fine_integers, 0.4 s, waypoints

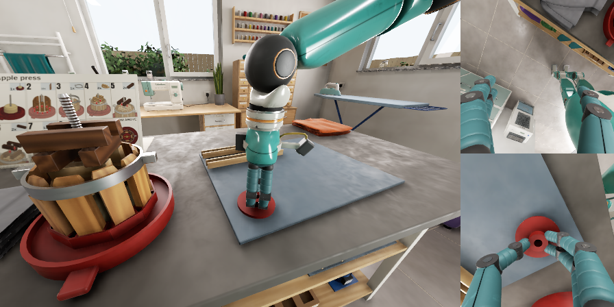R 325 -272 852, 1 0 -100, -62 78 0, 21, tips 0 -19 144, 12 20 146, -12 18 146. L 275 391 1181, 0 0 -100, 0 -100 0, 126, tips 0 75 145, 12 -74 147, -12 -74 147. Base. Head -42 26. Camera 176 -62 1070, 67 -61 -44, -67 -74 0
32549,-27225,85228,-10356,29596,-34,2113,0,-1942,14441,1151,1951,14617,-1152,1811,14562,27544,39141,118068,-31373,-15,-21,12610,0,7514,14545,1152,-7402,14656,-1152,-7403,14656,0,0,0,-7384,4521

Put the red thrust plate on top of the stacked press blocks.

32564,-27137,89071,-10093,29658,-2,582,0,-298,13812,1151,443,14108,-1151,691,14142,27534,39161,118079,-31373,-15,-17,12610,0,7514,14545,1151,-7402,14656,-1151,-7403,14656,0,13,-2,-7367,4523
